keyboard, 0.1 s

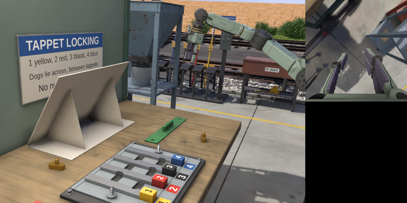R 236 219 1726, -13 99 9, -37 -13 92, 48. Base. Camera 453, 2 28 96, 100 -5 0

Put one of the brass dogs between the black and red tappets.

B 27 -11 1.6
